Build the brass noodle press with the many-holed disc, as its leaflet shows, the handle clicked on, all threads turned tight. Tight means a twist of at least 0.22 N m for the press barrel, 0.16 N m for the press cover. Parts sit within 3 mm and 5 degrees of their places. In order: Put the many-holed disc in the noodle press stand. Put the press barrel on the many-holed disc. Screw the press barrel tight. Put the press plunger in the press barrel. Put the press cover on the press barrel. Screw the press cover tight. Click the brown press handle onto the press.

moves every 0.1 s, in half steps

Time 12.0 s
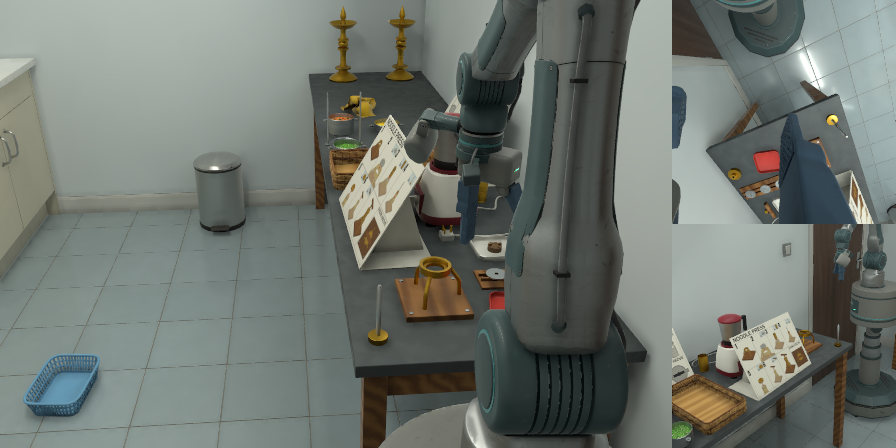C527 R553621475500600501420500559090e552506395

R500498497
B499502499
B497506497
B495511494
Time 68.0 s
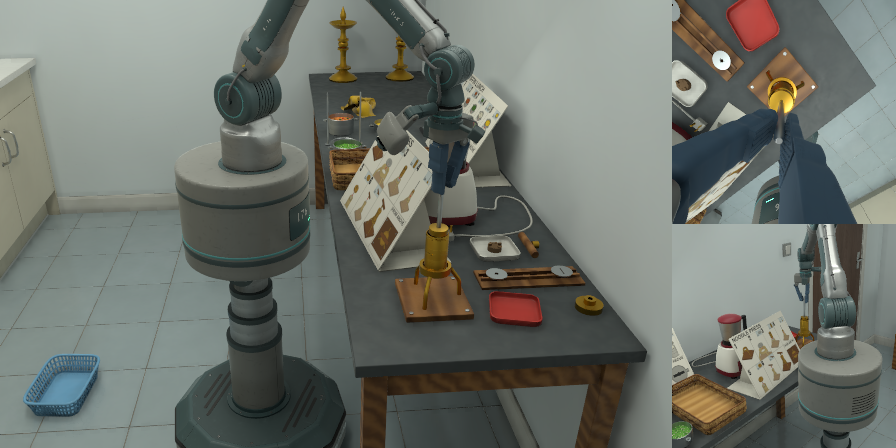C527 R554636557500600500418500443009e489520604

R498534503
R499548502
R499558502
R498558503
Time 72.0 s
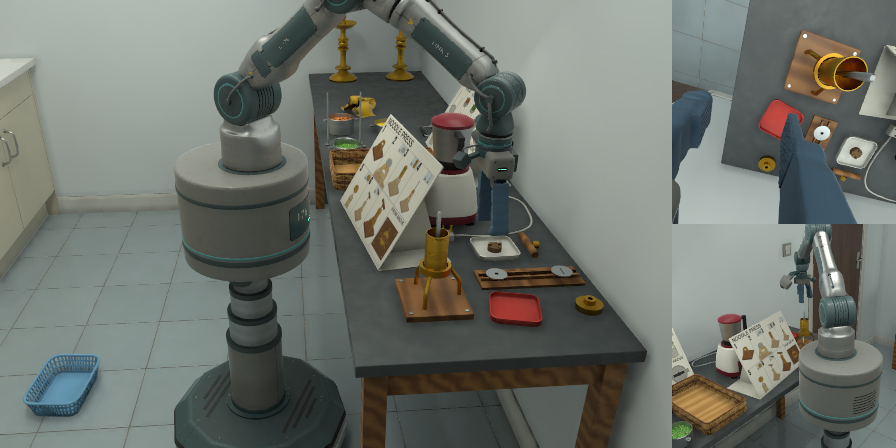C527 R576644541500600500490500600072e506537590

R498498500 B507471537
B510460550
B512451560
B514446567
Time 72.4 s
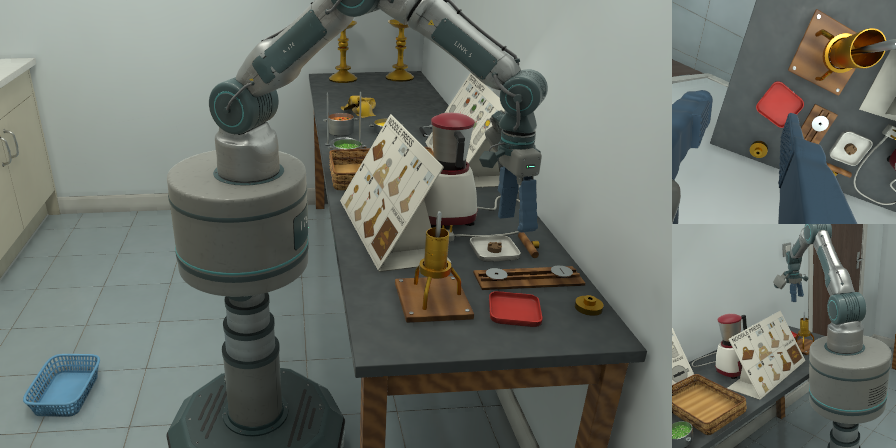C527 R587644544500600500477500597072e512538583

B515443571
B515443571
B514446567
B513452560
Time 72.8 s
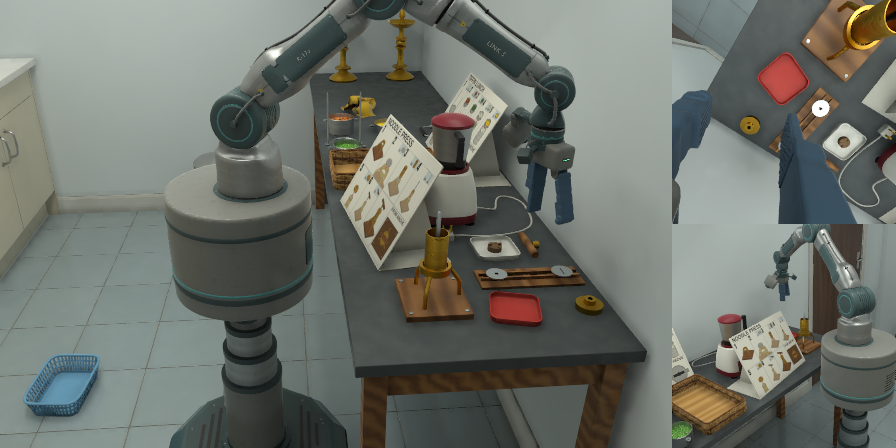C527 R603644552500600500457500590072e521538575

B510460549
B507471536
B504483521
hold
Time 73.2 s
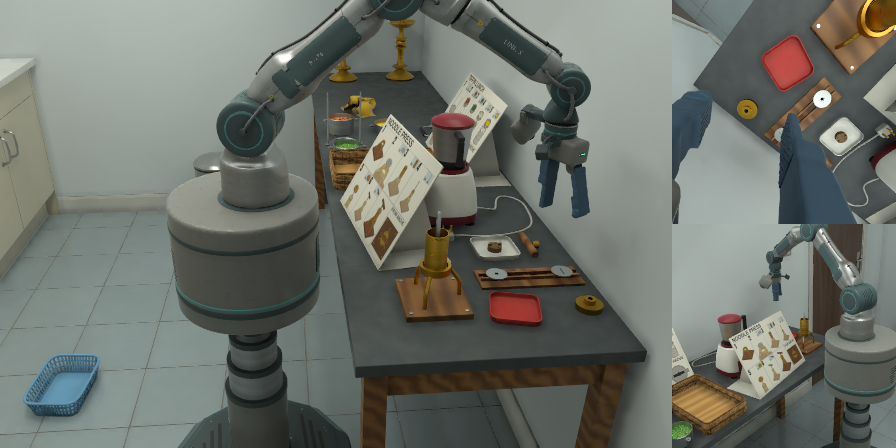C527 R612644558500600500447500585072e527537571

hold
hold
hold
hold
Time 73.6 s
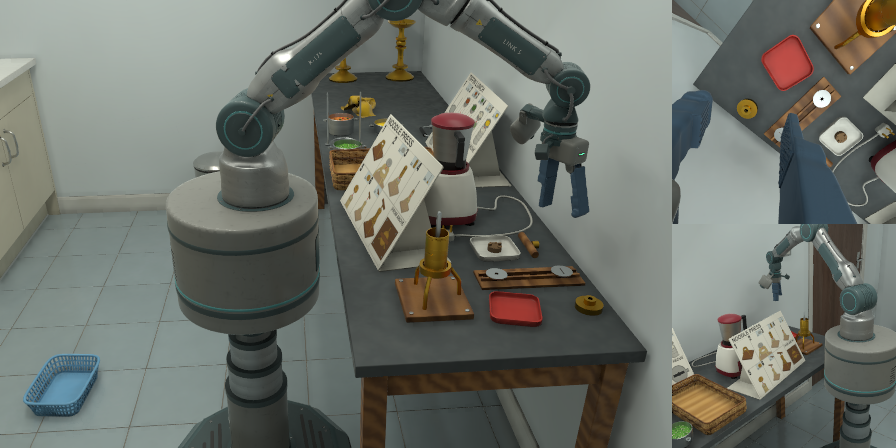C527 R611644558500600500447500585072e527537571

hold
hold
R517520503503500499500
R537546504504502500500
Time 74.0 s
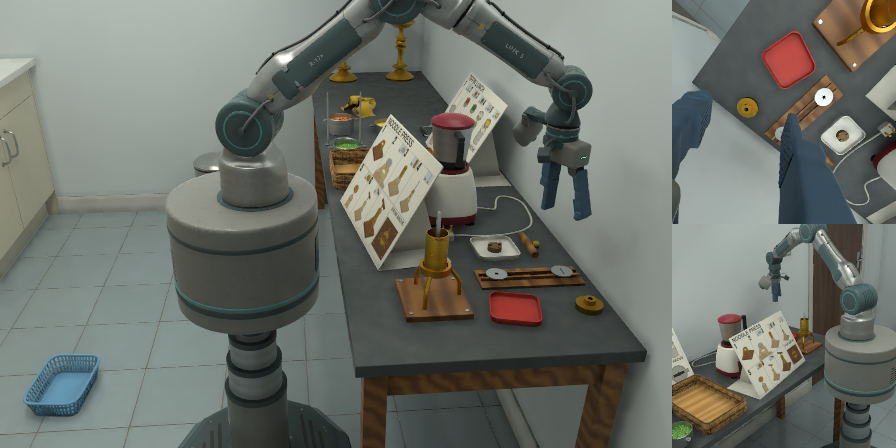C527 R614647558500600501447499585072e529539571

R555570503504504500500
R561580503507504500500
R562588505508502498500
R557592504508504498500
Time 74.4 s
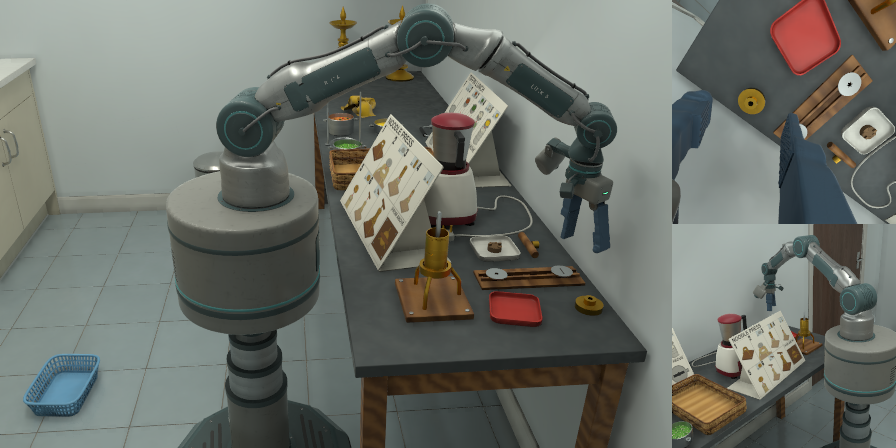C527 R628666558499600507449494586072e542558568

R549592506508504498500
R540588505508504497500
R527576504
R517564501
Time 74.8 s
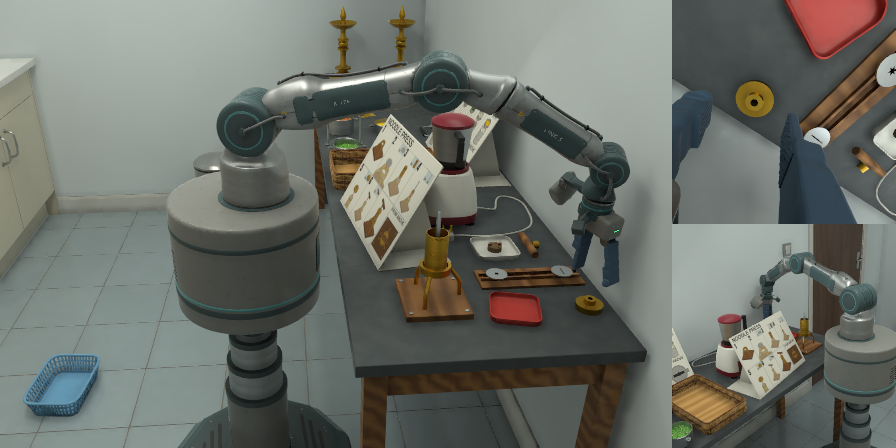C527 R636685559499599511451490587072e550580566

R510548502
R503534503
R499516502
hold
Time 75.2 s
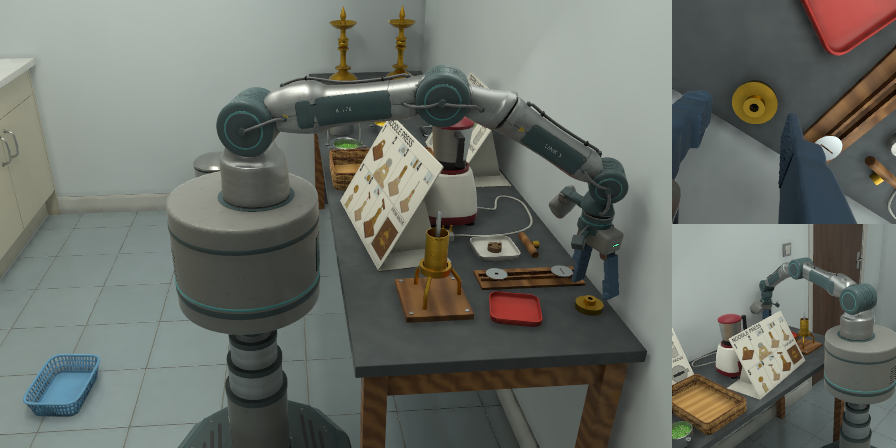C527 R637691559500599511451490587072e552587566

hold
hold
hold
R500512500
R498530499
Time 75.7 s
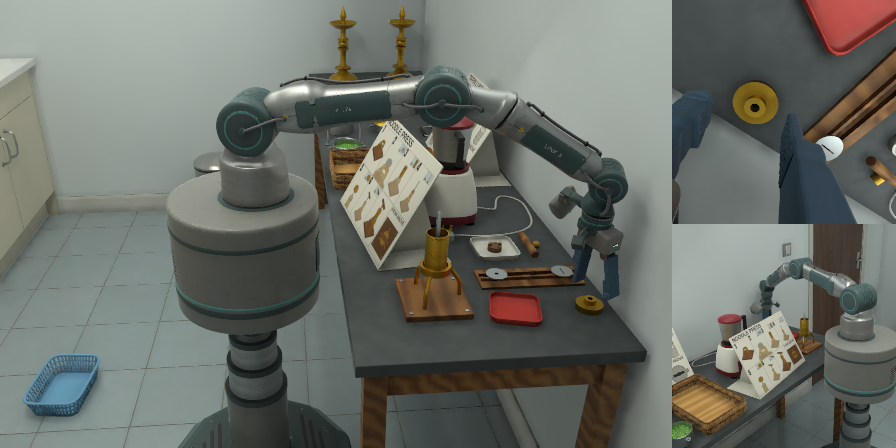C527 R637691559500599511451491587072e552588566

R496538498
R498534499
R498528499
R498522499
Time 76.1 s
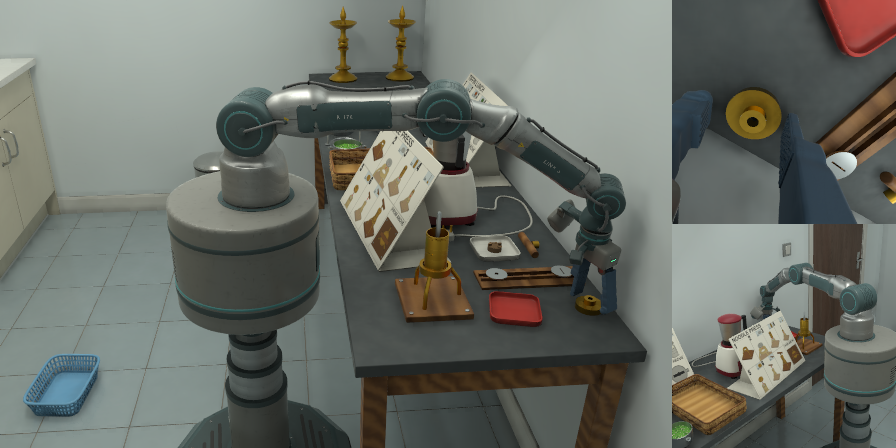C527 R638701558500599511451490587072e553595566

R498514499
R498510499
hold
hold
